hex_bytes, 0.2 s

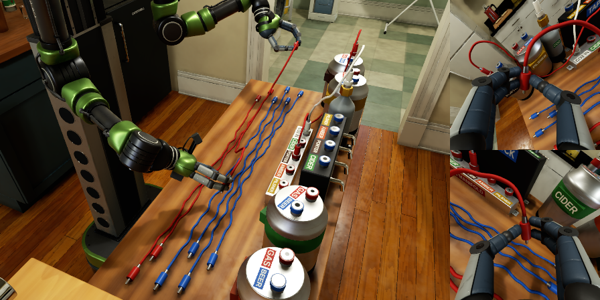R -2 631 649, 89 45 -10, 13 -45 -88, 11, tips 0 -13 142, 12 15 146, -12 15 146. L 244 485 1184, 76 40 -51, -64 61 -47, 11, tips 0 14 142, 12 -14 146, -12 -13 146. Base. Camera 747, 0 63 78, 100 0 0

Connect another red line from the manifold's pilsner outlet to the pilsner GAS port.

95A79F97A6E79489A9FFF80080080080080080080080080094B6DB9F387C92E605FFF800800800800800800800800800800800800
